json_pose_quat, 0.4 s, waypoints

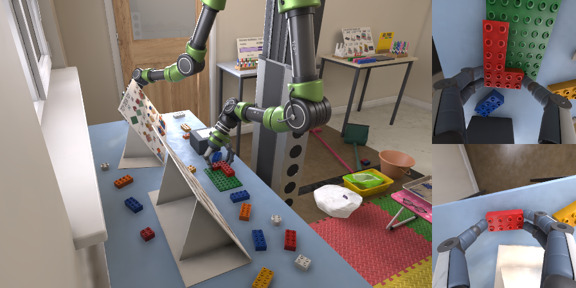R 410 -618 25, 0 0 -100, -99 11 0, 57, tips 0 -36 145, 12 39 147, -12 39 146. L 182 17 26, -1 1 -100, 100 0 -1, 57, tips 0 37 144, 12 -38 146, -12 -38 146. Base. Camera 624 928 660, -38 -80 -47, -91 42 1
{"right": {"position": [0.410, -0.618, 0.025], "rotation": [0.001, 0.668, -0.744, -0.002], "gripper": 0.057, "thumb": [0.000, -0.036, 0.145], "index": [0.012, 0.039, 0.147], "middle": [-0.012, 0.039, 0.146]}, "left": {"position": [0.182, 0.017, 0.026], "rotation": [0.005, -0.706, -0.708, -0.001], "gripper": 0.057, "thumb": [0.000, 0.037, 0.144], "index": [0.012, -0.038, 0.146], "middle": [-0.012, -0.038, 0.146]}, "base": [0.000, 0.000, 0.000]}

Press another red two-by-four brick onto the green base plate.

{"right": {"position": [0.416, -0.616, 0.045], "rotation": [0.000, 0.686, -0.728, -0.008], "gripper": 0.043, "thumb": [0.000, -0.012, 0.138], "index": [0.012, 0.019, 0.143], "middle": [-0.012, 0.018, 0.143]}, "left": {"position": [0.182, 0.017, 0.031], "rotation": [0.009, -0.706, -0.708, -0.001], "gripper": 0.044, "thumb": [0.000, 0.034, 0.144], "index": [0.012, -0.036, 0.146], "middle": [-0.012, -0.036, 0.146]}}
